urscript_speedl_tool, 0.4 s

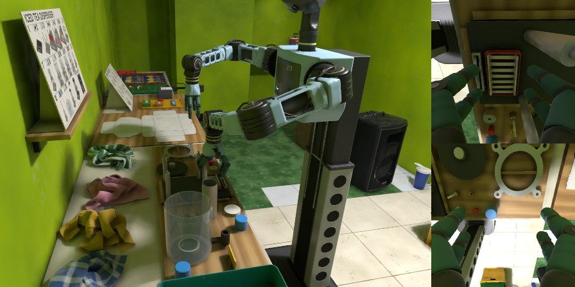R -98 462 1420, 0 100 0, -22 0 98, 96, tips 19 -56 132, 19 56 132, -19 56 132, -19 -56 132. L 2 608 1112, 0 100 1, -98 0 -20, 61, tips 18 38 131, 19 -38 131, -19 -38 131, -19 38 131. Base. Camera 1484, 1 40 92, 100 -2 0

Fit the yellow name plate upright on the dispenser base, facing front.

speedl(in_tool([0.000, 0.000, 0.000, 0.00, 0.00, 0.00]), a=5) # right
rq_move(35) # right
set_thumb([0.000, 0.000, 0.000]) # right
set_index([0.000, 0.000, 0.000]) # right
set_middle([0.000, 0.000, 0.000]) # right
set_ring([0.000, 0.000, 0.000]) # right
speedl(in_tool([0.042, 0.001, -0.222, 0.00, 0.00, 0.00]), a=5) # left
rq_move(174) # left
set_thumb([0.000, -0.033, 0.000]) # left
set_index([0.000, 0.031, 0.000]) # left
set_middle([0.000, 0.031, 0.000]) # left
set_ring([0.000, -0.033, 0.000]) # left
set_base([0.000, 0.000, 0.000])
